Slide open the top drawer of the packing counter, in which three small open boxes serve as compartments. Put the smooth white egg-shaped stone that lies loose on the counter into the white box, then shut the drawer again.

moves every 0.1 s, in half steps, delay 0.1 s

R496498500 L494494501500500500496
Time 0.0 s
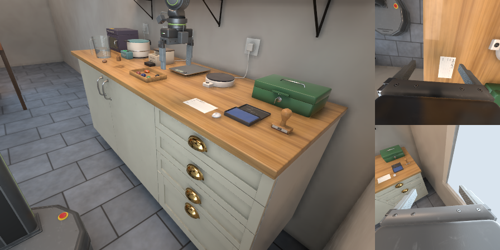C530 R449486268581558512518495402110e359505288 L491548434500600500576500565110e438443452

L500502491502504495500
L508514473505512484490
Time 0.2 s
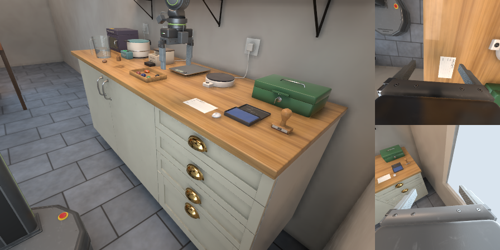C530 R449486268581558512518495402110e359505288 L491548434500600501576499565110e438443452

L518526463509516470500
L530536463512516459500
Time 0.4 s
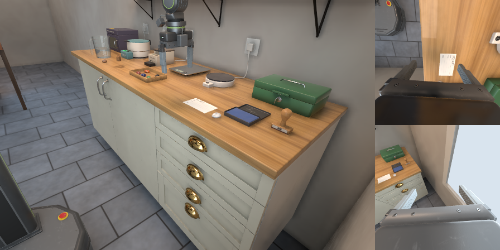C530 R449486268581558512518495402110e359505288 L493550430508600503580491560100e437447453

L537538468513510454495
L540534473510504449500
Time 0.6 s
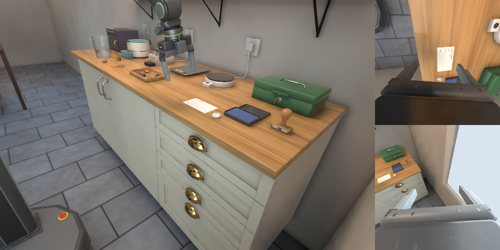C530 R449486268581558512518495402110e359505288 L497555426525597507580476555095e434456456

L539526476509500447495
L534516479507498446500
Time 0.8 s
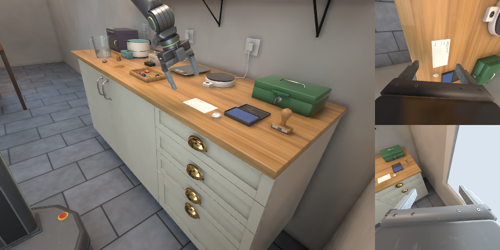C530 R449486269581558512518495402110e359505288 L502559423543590510574459553090e430468458

L526508481506496444496
L521500484504494445500
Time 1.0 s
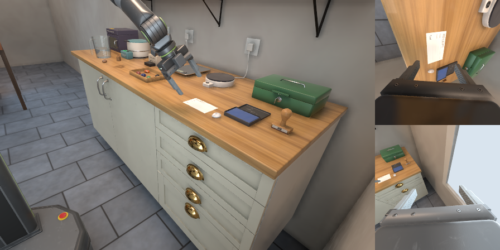C530 R449486268581558512518495402110e359505288 L506561420565575513560440553086e422486458

L513494482501496444496
L503490480501498444500
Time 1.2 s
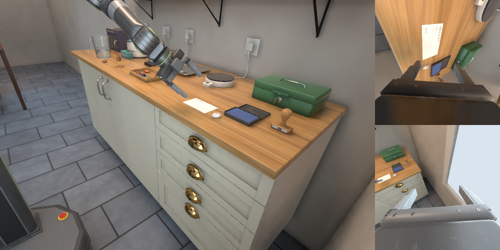C530 R449486268581558512518495402110e359505288 L508560418579560514545429554082e417496456

L494486476501500444495
L483484473504502445500
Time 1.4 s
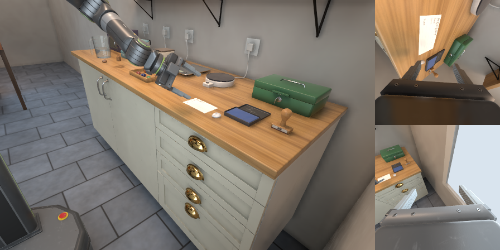C530 R449486268581558512518495402110e359505288 L508559415589543514529421555077e410505453

L472488465507506446495
L460496456512510448500
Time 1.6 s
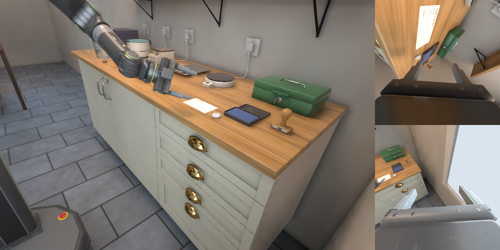C530 R449486268581558512518495402110e359505288 L506558412595528514517417553072e406510451

L451512445520518454493
L446532432527524462500
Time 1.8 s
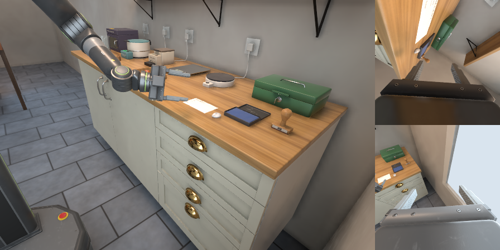C530 R449486268581558512518495402110e359505288 L500559405600505509501411546065e394523441

L451556429534528474494
L467578436542528488500
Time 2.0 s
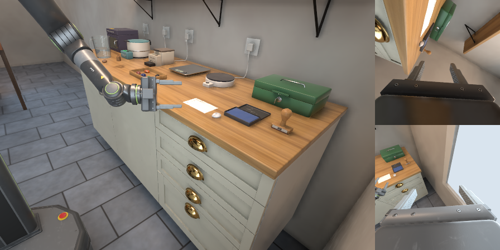C530 R448486268581558512518495402110e359505288 L495564399600496501496408538059e391526437

L484582454544522496497
L498574476539514501500
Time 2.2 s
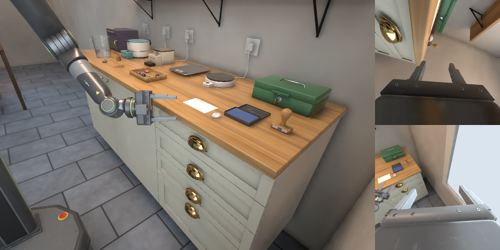C530 R448486268581558512518495402110e359505289 L493573392599494491496403523056e389531430

L507558492532508505500
L509540500524506505500
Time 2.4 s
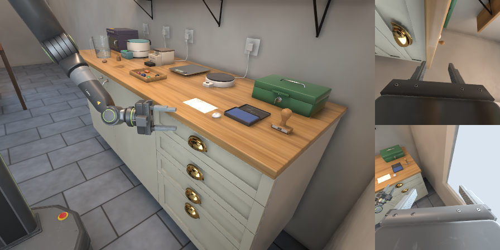C530 R449486268581558512518495402110e359505289 L493581390599496486498400509056e391533425

L505522502514504504500
hold
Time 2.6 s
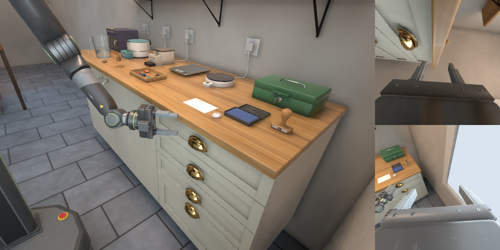C530 R449486268581558512518495402110e359505289 L494586390599500483500400501056e394534422

L498498501503500501497
L498496501500500500497
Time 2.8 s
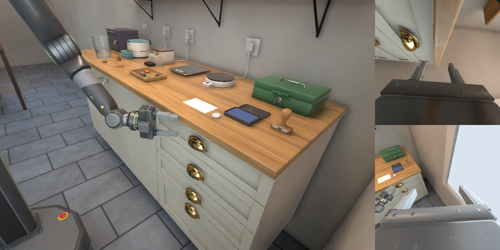C530 R449486268581558512518495402110e359505289 L495586390599500483500400500056e394534422

hold
hold
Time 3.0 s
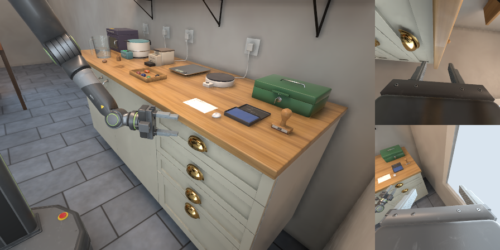C530 R449486268581558512518495402110e359505289 L495586390599500483500400500053e394534422

hold
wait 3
L496494500
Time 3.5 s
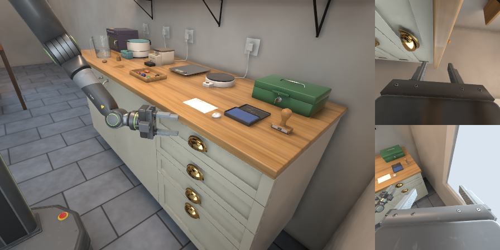C530 R449486268581558512518495402110e359505289 L495586390599500483500400500053e394534422

hold
hold
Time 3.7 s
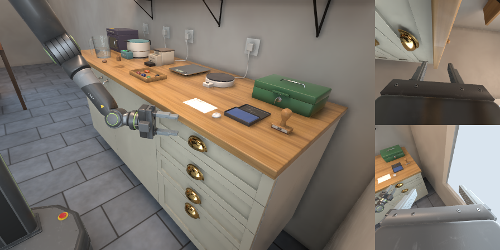C530 R449486268581558512518495402110e359505289 L494586390599500483500400500053e394534422

L496498500
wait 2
R496508500e501508497 L498506501e504510495
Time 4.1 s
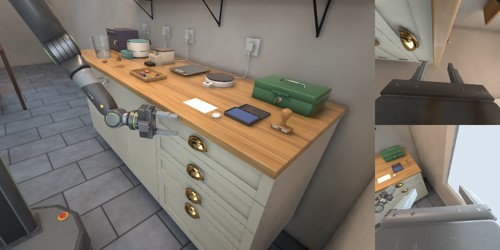C530 R449486268581558512518495402110e359505289 L494586390599500483500400500053e393534422

R496522500e501522497 L498522501e504526495
R497538502e500536500 L497536499e503538494
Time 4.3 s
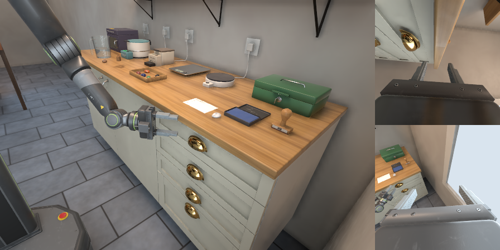C530 R448487268581558512518495402110e359506289 L494587390599500483500400500053e394534422

R498548501e499542503 L497546499e508544489
R497546499e498542501 L498544501e506544490
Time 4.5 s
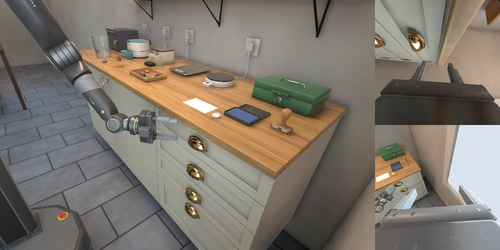C530 R449494268581558512518495402110e359512289 L494594390599500483500400500053e394541421

R496540500e499540498 L497540499e504542495
R496538500e501540497 L497538499e503542496
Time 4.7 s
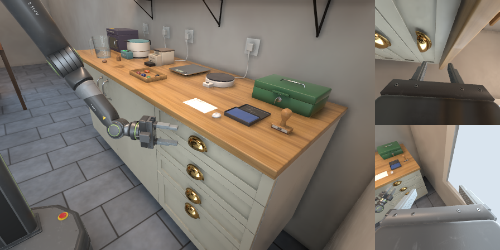C530 R449499268581558512518495402110e359517289 L494599390599500483500400500053e394545421

R496536500e501538497 L498538501e503542496
R496534500e501538497 L498536501e502540499
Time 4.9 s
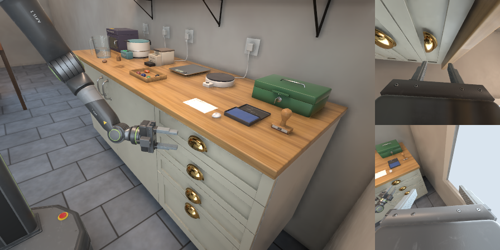C530 R449503268581558512518495402110e359522289 L494603390599500483500400500053e394550421

R496528500e503534494 L498526501e497538506
Re503518494 L497512502e498524508
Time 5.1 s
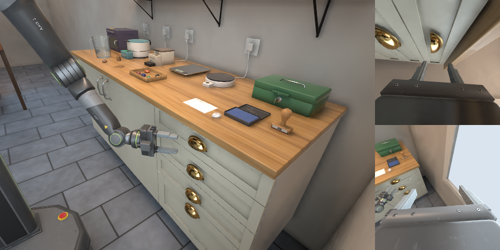C530 R449506268581558512518495402110e359524289 L494606390599500483500400501053e394552421

R497500502
L497496499
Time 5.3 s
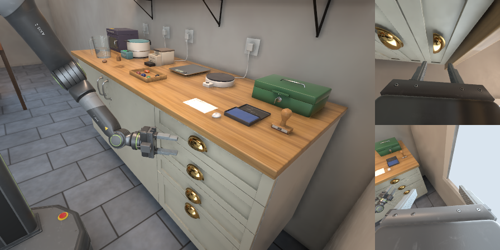C530 R449507268581558512518495402110e359527288 L494607390599500483500400500053e393555423

hold
hold
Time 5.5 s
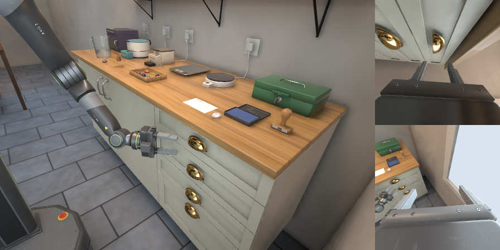C530 R449507269581558512518495402110e359526289 L494607390599500483500400500053e394555423

hold
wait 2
L521498504
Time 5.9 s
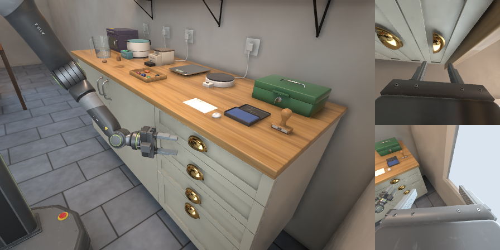C530 R449507268581558512518495402110e359526289 L494607390599500483500400500053e394555422

L547500506
L558500506502502499500
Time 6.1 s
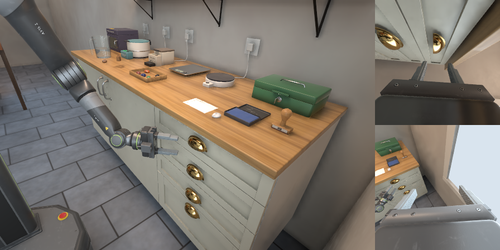C530 R448507269581558512518495402110e359526289 L496607391599500483500400500053e395555422

L557500507
L546498509500502500500
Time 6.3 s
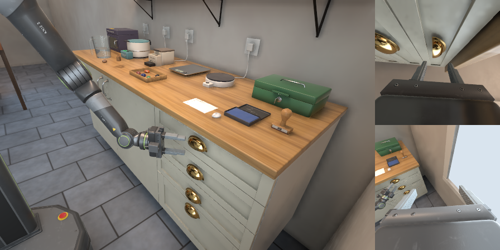C530 R449507268581558512518495402110e359526289 L503608391598500482500400500053e402555419

L532496508
L523496508
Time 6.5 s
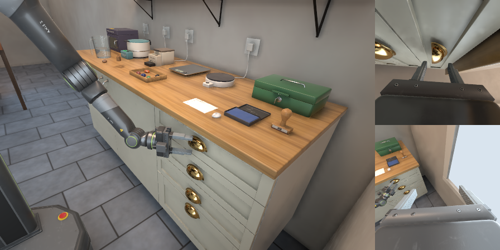C530 R449507268581558512518495402110e359526289 L509608392598500482500400500053e407554416

L518496508
L510498506
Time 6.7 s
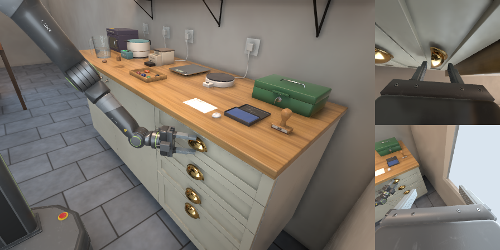C530 R449507268581558512518495402110e359527289 L512608393598500481500400500053e410553415

hold
hold
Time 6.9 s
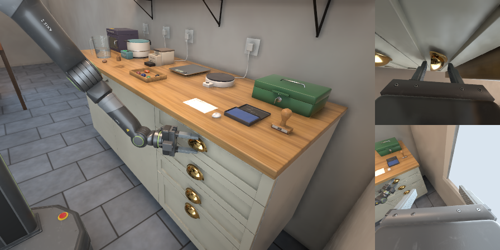C530 R449507268581558512518495402110e359527289 L514608394598500481500400500053e412553414

L496496500500500500460
L496496500500500500460
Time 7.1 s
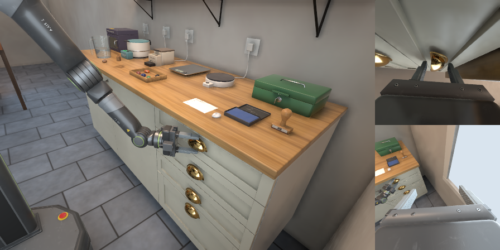C530 R449507268581558512518495402110e359527289 L514608394598500481500400500053e412553414

L496496500500500500460
hold
